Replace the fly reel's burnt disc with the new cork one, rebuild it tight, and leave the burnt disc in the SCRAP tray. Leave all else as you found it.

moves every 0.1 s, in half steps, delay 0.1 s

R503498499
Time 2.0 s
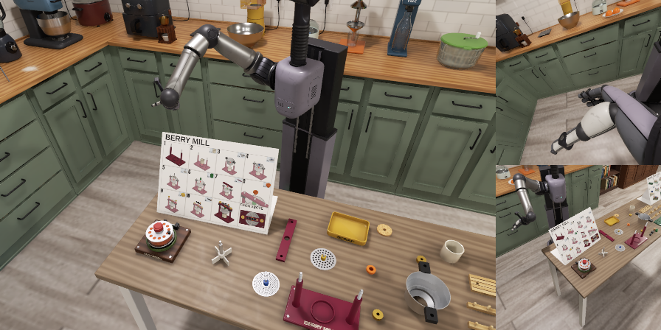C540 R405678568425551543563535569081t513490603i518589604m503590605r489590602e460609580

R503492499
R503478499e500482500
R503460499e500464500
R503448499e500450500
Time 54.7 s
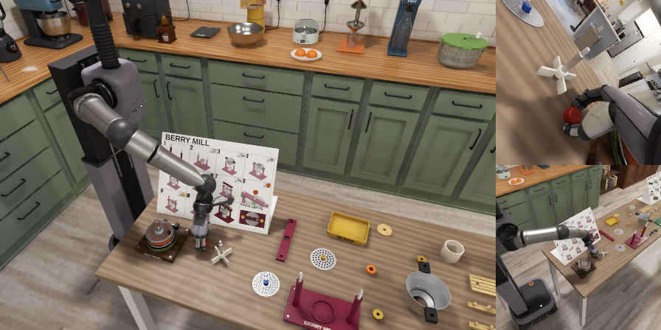C540 R460726420500600500478500403036t512514604i521562605m506563605r491536548e406636451

Rr501498505
R499494502i499501500m500501500r500499504
R499474502m500499500
R496446502501502498500
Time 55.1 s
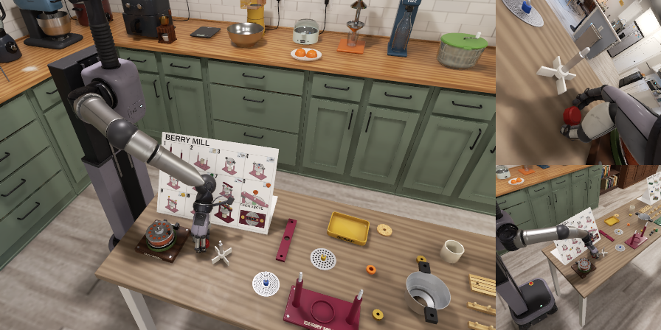C540 R460726420500600500478500403041t513513604i520565605m505568604r492534554e405636451

R482418506498506496500m500498500
R463402510494514491500
R436402513488522486500
R415412516485530479500
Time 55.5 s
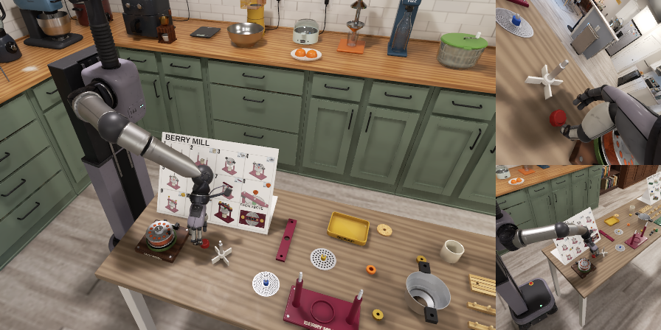C540 R458714420502600498474499403040t513513604i520565605m505566605r492534555e401627449

R404428519484534476500e413438470
R401442520483536473500e413454473
R400456519483536473500e415470474
R402466518486534473500
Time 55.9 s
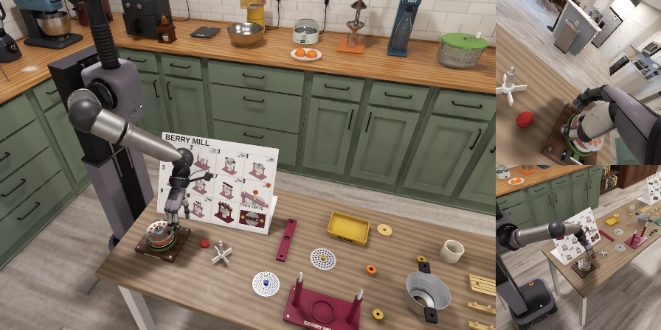C540 R443700423515598487456495410040t513513604i520566605m505566605r492534555e386615444

R405480517488532474500
R412488517490530475500
R428494515492526479500
R448498513494518482500
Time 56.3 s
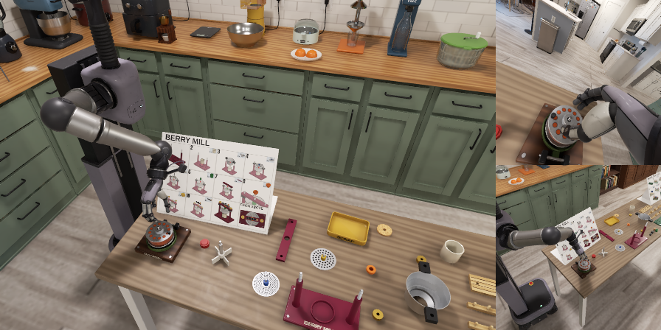C540 R425695425529592474437498423040t513513604i520566605m505566605r492534555e368612439

R470500507497510489500
hold
hold
hold
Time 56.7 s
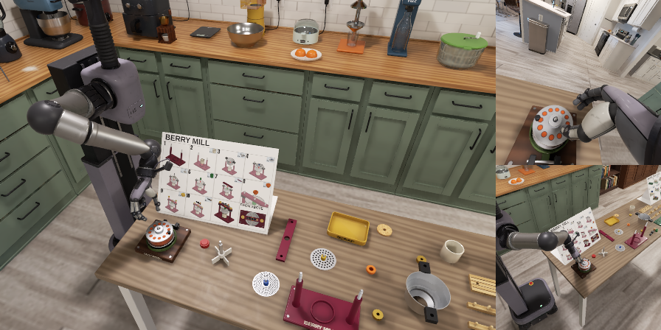C540 R419695426533590470432501427040t513513604i520566605m505566605r492534555e364613438

hold
Rt500497501i500504501m500496499
Rt500490502i498511502m499486491
Rt500482500i495518500m499475476
R501498503t500480498i495519498m500475463
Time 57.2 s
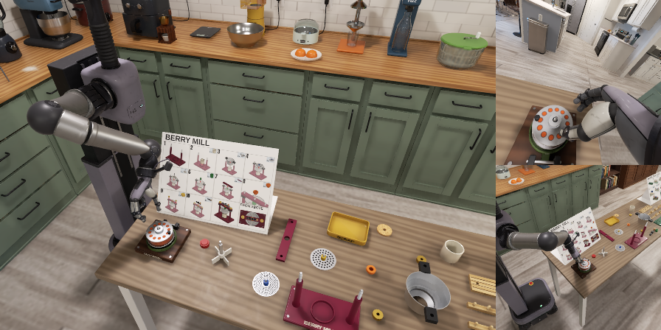C540 R419695426533590470432501427047t513504606i518576607m504551596r492534555e365613438

Rt500485497i495513497m501485467
Rm501496483
Rm501498494
Rm500500497
